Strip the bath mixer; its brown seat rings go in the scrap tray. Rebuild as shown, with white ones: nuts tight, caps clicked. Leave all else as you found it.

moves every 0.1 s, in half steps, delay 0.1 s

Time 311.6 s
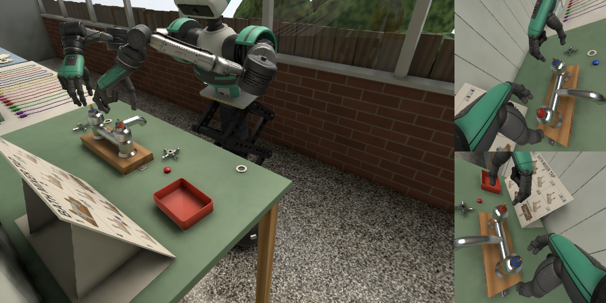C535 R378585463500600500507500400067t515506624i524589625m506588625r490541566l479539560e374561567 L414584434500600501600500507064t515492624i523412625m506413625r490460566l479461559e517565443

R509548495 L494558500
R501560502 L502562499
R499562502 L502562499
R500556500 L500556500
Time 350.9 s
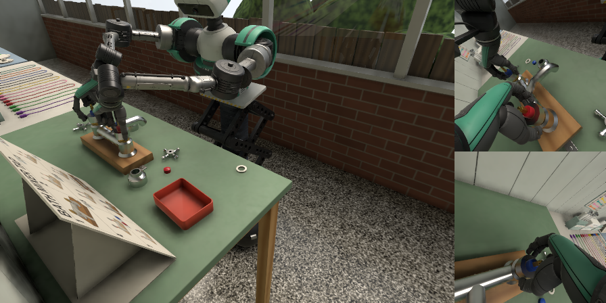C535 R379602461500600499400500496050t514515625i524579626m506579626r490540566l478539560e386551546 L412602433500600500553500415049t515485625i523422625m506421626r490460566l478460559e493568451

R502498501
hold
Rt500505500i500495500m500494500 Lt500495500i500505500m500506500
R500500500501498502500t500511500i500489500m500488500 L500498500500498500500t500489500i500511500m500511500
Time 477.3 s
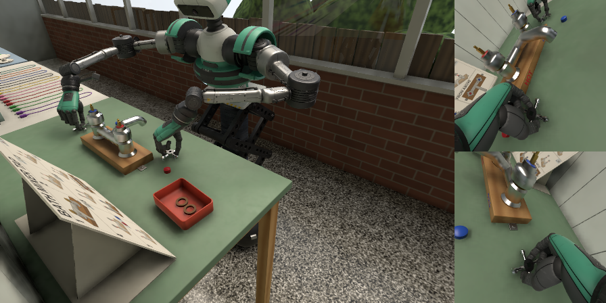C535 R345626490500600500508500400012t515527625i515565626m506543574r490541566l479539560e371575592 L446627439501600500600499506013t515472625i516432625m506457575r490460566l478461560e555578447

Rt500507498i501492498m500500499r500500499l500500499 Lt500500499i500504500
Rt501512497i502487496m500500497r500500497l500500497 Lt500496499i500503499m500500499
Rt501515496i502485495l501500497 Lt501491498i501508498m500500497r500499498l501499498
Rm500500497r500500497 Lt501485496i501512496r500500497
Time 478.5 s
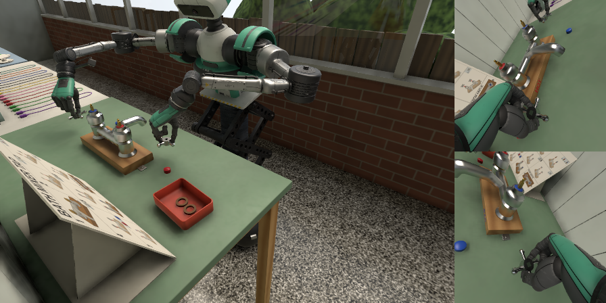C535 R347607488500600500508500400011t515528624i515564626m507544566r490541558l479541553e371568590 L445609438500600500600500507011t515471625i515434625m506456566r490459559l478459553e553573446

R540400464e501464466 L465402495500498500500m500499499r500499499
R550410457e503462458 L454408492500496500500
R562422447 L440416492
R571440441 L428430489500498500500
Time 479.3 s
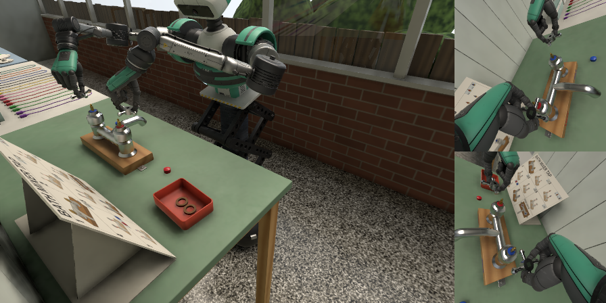C535 R373582466501600500508500400011t515528624i515564626m507544566r490541558l479541553e374557571 L418583434500600500600500510011t515470624i515434625m506456565r490458558l478459552e521564442

R543514467i501491497r500501500 L459516493499498502500t501488497i501512497r499499498
R519514486t501507499 L482514497t501487496i502514496l500500499
R506512498t501508499 L498512501t501488497i502512497m500499499
Ri501493498 Lt500493498i501507498
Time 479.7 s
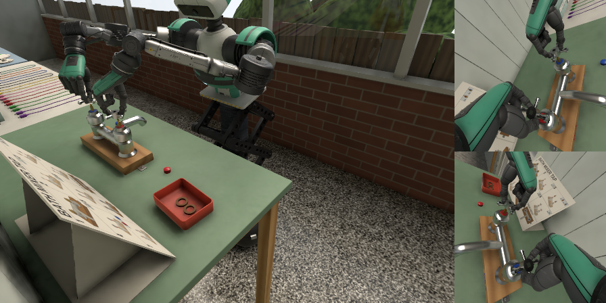C535 R379585461501600500508500400011t515527625i515563625m507544566r490542558l479541553e375557567 L413586433500600500599500511010t515470624i515434625m506455563r489457556l478458551e517564443

Lt500495499i501506499m500500501l501500500
Lr500500501l501500501
Rt501508498 Lm500501502
R500498500503506503500 L502502499
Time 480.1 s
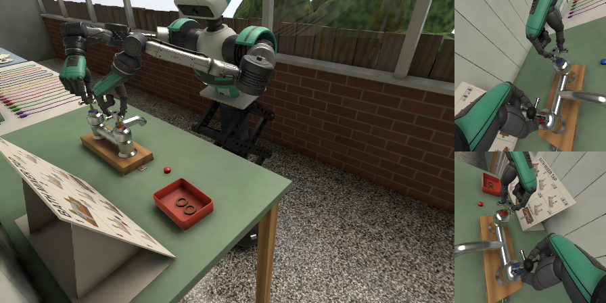C535 R379585461501600500508500400011t515528625i515564625m507544566r490542558l479541553e375557567 L413586433499600500599501511011t515471624i515434625m506455564r490457557l478458552e517565443

R499500498505510505500 L504504499
R501502498505508503500 L504506501
R502508499502504501500 L504508501
R500510500 L502510501
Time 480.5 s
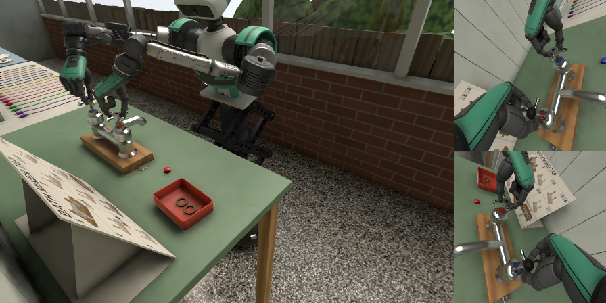C535 R379586461499600503503503400011t515528625i515564625m507544566r490542558l479541553e375556566 L413588433499600500599501511011t515471624i515434625m506456564r490457557l478458552e518565443

R501510502 L500510500
R501510502 L500510500
R501510502 L500510500
R500510500 L501508502
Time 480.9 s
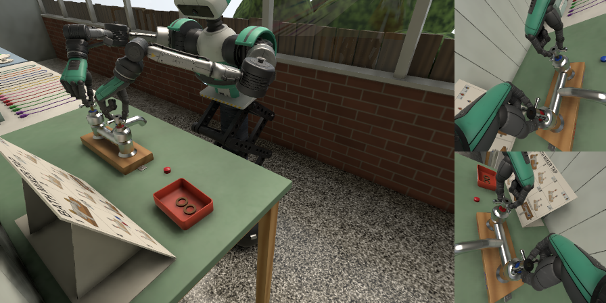C535 R379589461499600503503503400011t515528625i515564625m507544566r490542558l479541553e375557566 L413590433499600500599501511011t515471624i515434625m506456564r490457557l478458552e518566443

R500510500 L501508502
R500510500 L500508500
R500510500 L500510500
R500510500 L500510500
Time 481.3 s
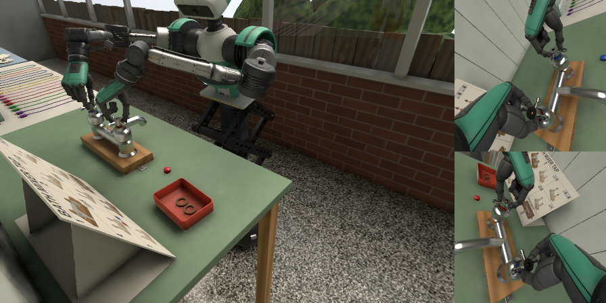C535 R379591461499600503503503400011t516528625i515564625m507544566r490542558l479541553e375558567 L413592433499600500599501511011t515471624i515434625m506456564r490457557l478458552e518567443

R501512502 L502510499
R501512502 L502508499
R500510500 L500508500
hold
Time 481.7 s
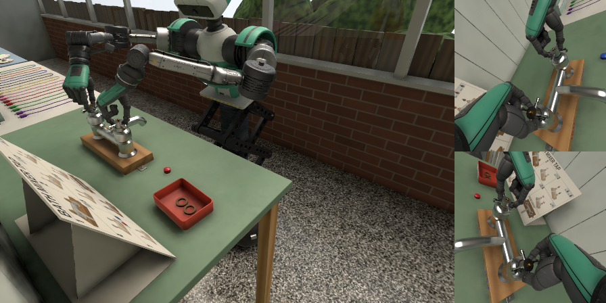C535 R379593461498600503503503400011t516528625i515564625m507544566r490542558l479541553e374559567 L413594433499600500599501511011t515471624i515434625m506456564r490457557l478458552e519568442

Lt501493498i501507498r500500501l500501501
Rt500509498i501491498m500501499 L500504500t501491498i501508498r501500500l500501500
R500502500t500511497i502490497r500501499l500501499 Lt501490497i501510497m500499499r500500499l500500499
Rt500509498i501492498 Lt501492498i501508498
Rt500503499i500497499m500499500r500500499l500500499 Lt500498500i500503500m500500499r499500500l500499500
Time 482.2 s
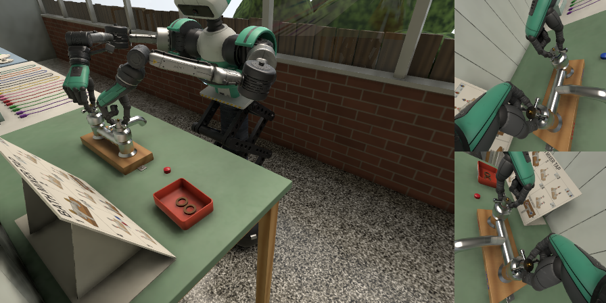C535 R379593461498600502503503400011t515528625i515563625m507545565r490543558l478542552e374559567 L413594433499600500599501511011t514470624i515434625m506455564r490458557l478459551e519568442

R500500500t501499500i500501500m500499501r500499501l500499501 L500502500t500501500i500499500m500501501r500500501l500500501
Rt500498500i500502500 L500500500t500502500i500499500
R500496500t500498500i500502500 L500496500t500502500i500498500
R502478499t500498500i500502500 L501478502t500503500i500498500
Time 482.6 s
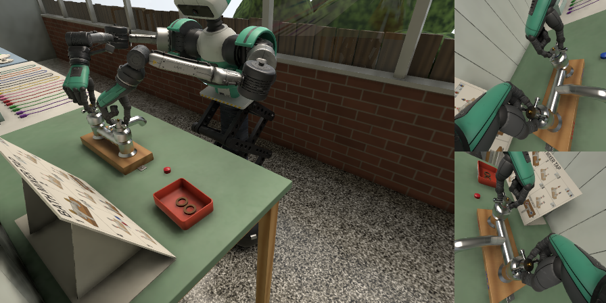C535 R379593461499600503503503400014t515525625i515565625m507544565r490542558l478541553e374559567 L413594433499600500599501511013t514472624i515432625m507456565r490458558l478459552e519568442

R502460499t500495500i500506500m500500501r500500501l501500501 L501462502500502500500t500507500i500494500m500500501r500500501l501500501e494478502
R501456502t500494500i500508500m500500502r500500503l501499503 L501456502t500508500m500500505r500500502l500500502
R501464502m500500506r500500504l501499504 L500462500t501506500i500496500m500500506r500503504l501502504
R500478500m500500506l500499504 L500478500m500500506r500503504l500501503
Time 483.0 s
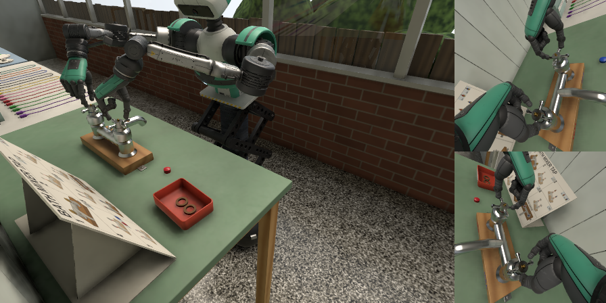C535 R379586461498600502503503400023t515520625i515573625m507544568r490541561l479540556e375556566 L413586433499600500600501510024t514480624i515427625m507456569r490458560l478459555e517564443

Rm500500506r500500502l500499503 Lm500500505r500501503l500500503
R500498500r500500502l500500502 Lr500500502l500500502
Rr500500502 Lr500500502
Lr500500502
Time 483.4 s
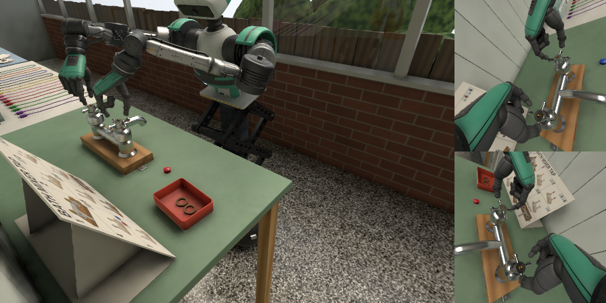C535 R379584461498600503503503400025t515519625i515574625m507544574r490541565l478539559e375556566 L413585433499600500600501510025t515481624i515426625m507456574r490460564l478460558e517564443

Rt500497501i500505501r500499501 Lr500500502l501500501
Rt500488501i500515501r500499501
Rt500477500i500522500 Lr500500501
Rt500474498i500525498 Ll500501501
Rt500480497i500517497
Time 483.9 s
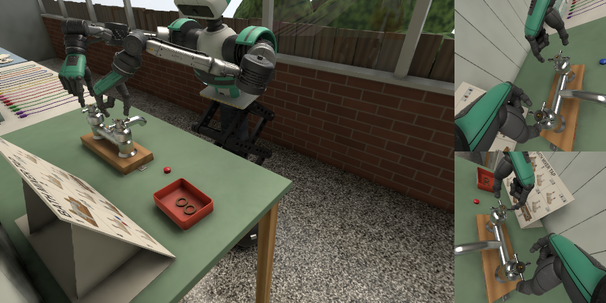C535 R379584461498600503503503400057t515498625i515597626m507544574r490540565l479539559e375556566 L413585433499600500600501510025t515481624i515426625m507456574r490460566l479460559e517564443

hold
hold
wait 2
Lt500501500i500498500
Lt500508501i500489501
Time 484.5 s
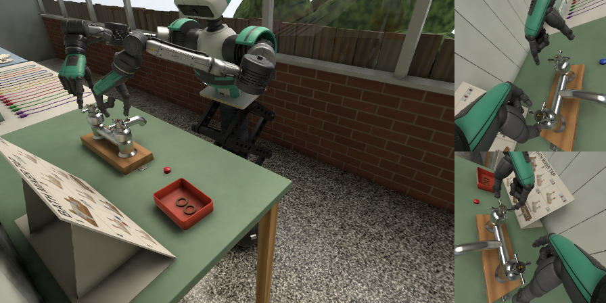C535 R379585461498600503503503400072t515488623i515605623m507544574r490540565l479539559e375556566 L413585433499600500600501510025t515481624i515426625m507456574r490460566l478461559e517564443

Lt500519501i500479501
Lt500525500i500474499
Lt500523497i500480497
Lt500514497
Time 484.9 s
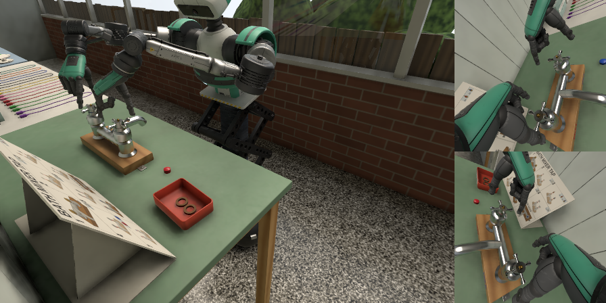C535 R379585461498600503503503400072t515488623i515605623m507544574r490540565l479539559e375556566 L413585433499600500600501510065t515506625i515398625m507456574r490460566l478461559e517564443

hold
hold
hold
hold
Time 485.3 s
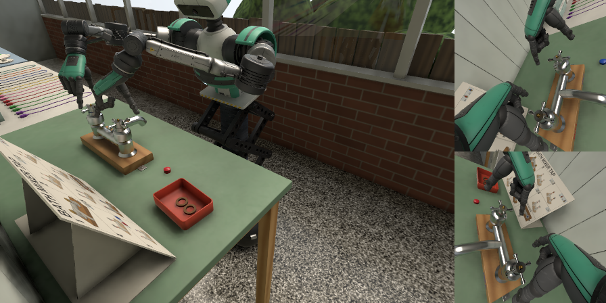C535 R379585461498600503503503400072t515488623i515605623m507544574r490540565l479539559e375556566 L413585433499600500600501510071t515512623i515396624m507456574r490460566l478461559e517564443

hold
R503478510t500509502i500490502e501484504 L521494492t500491502i500503501
R502458522500498500500t500514502i500485502 L545490481t500486502i500509501
R505452546500494500500t500515500i500483496 L569490471t500485500i500512501
R507468569499494498500t500512495i500488490 L580496465t500488495i500511497
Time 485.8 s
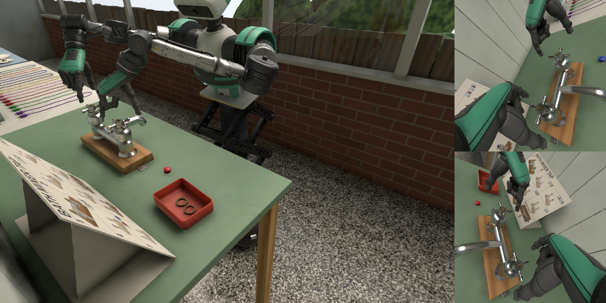C535 R379578466499600503505503400051t515501625i515590625m507544574r490540565l479539559e375553569 L421584430499600500600501510054t515499625i515406626m507456574r490460566l478461559e524565442

R505498586499494498500t500510489i501489483 L581510463t500490489i500510491
R505526592499492498500t501511484i501490487 L577526464499502498500t501489484i501511484e571512503
R505554586499492498500t501509487i501489493 L572544468t501491487i501510485
R504572576499492498500t501511492i500496498e495534587 L565556472t501489492i501510491
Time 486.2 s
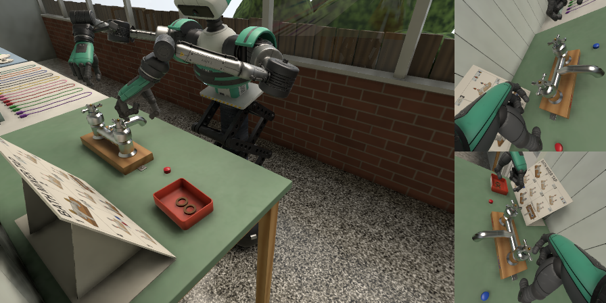C535 R380582483499600501510501400030t516515609i516575608m507544574r490540565l479539559e372558587 L437589422500600499600501509032t516485609i516421610m507456574r490460566l478461559e538568443

R505586561500492500500t500504497i501496500e500534575 L554570477502502499500t500497497i500503497
R503592549500492500500t500503499e503532557 L542578480t500496499i500504500
R504598536499492498500t500503500e505532546 L529586486t500500499i500501500
R501602527499492498500t500500499 L520588490t500497499i500504499m500500499r500499499l501500499
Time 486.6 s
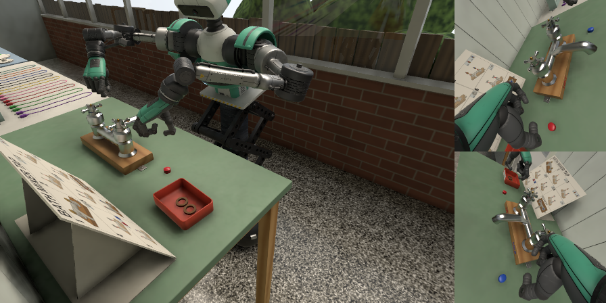C535 R381600493499600500515501401022t516521606i517571608m507544574r490540565l479539559e372564600 L446604418499600500600501508023t516480606i516427608m507456574r490460566l478461559e548573445

R501600518499494498500t500502499i500496498m500500499r500500499l500500499 L513588494499502498500t501498500i501502500m500500501r500500501l501500500
R501594510499494498500t500501500i499500500m499500500r500500501l500500501 L507580496t500499500i500503499m499500500r500499500
R502578506t500501500i500498499r499500500l501500500 L504568499t500501500i500501500m500500501r500500501
R501558504500498500500i500502501m500500501r500500501l501500501 L504548499t500499500i500501500
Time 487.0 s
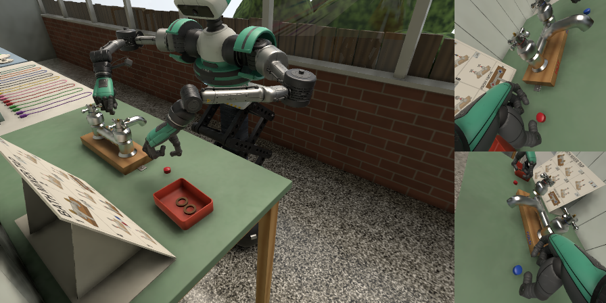C535 R381620496500600500519500402019t516522606i517570607m506544574r490540566l479539559e372570603 L448621417500600500600500507021t516478606i517430607m506456574r490460566l479461559e551577446

R501530502 L502524499t500497499i500503499m500500498r500500499l500500499
L500508500t500500501i500501500m499500500r499500500l499500500
L501500502t501500501i500499501m500500501r500500501l500500501
Lt500501501m500500501r500500501l500500501
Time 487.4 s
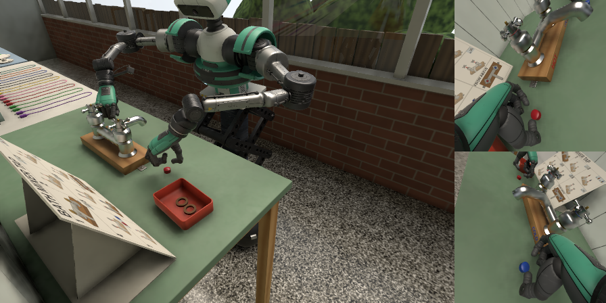C535 R381624496500600500519500402020t516522606i517571608m506544574r490540566l479539560e372572603 L448624417500600500600500507019t517477606i517431607m506456574r490460566l478461559e551578446

R500502500 L500500500500498500500
R498510501500498500500 L499506498500492500500i500499500
R494520500 L499512498500486500500
R494526500 L499516496500482500500
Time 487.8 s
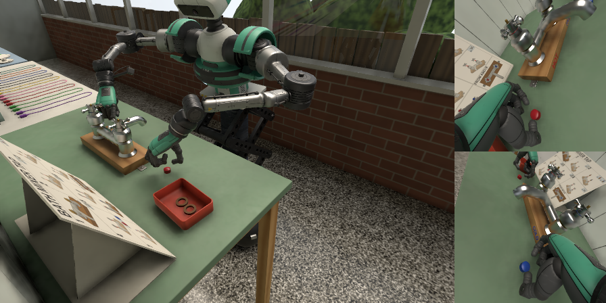C535 R381626496500600500520500402020t516522606i517571608m506544574r490540566l479539560e372572603 L448626417500600500599500512020t517477607i517429608m506456574r490460566l479461560e551579446

R498526501 L497518497500484500500
R500520500 L499522498500490500500
R500514500 L500522500
R500512500 L500520500
